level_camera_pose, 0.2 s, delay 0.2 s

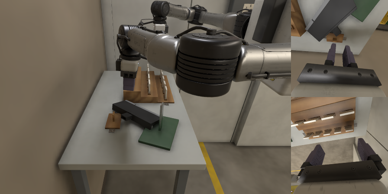R 76 235 1010, 0 100 0, -2 0 100, 94. L -55 293 591, -7 100 -4, -3 -4 -100, 23. Base. Camera 474, 1 50 87, 100 -2 0
R519559502500600500498500600094 L486573398493600496497496400023 B500500500

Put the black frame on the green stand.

L486589401488599488554497416052
